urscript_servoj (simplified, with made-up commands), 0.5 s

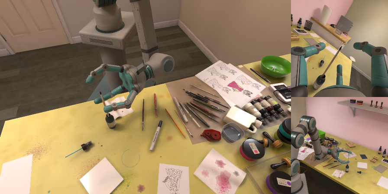R joints 39 28 31 102 -94 90 -111, 251 -543 199, -57 -82 2, -82 57 4, 100, tips 0 -60 178, 52 30 179, -52 30 179. Camera 517 -828 612, -22 60 -77, 95 30 -3
servoj([0.6827, 0.4846, 0.5355, 1.7823, -1.6472, 1.5668, -1.9444])
rq_move(116)
set_thumb([0.000, -0.060, 0.178])
set_index([0.052, 0.030, 0.179])
set_middle([-0.052, 0.030, 0.179])

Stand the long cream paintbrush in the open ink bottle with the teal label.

servoj([0.6008, 0.4816, 0.5376, 1.7867, -1.5699, 1.5941, -1.9419])
rq_move(115)
set_thumb([0.000, -0.061, 0.179])
set_index([0.053, 0.030, 0.179])
set_middle([-0.052, 0.031, 0.178])
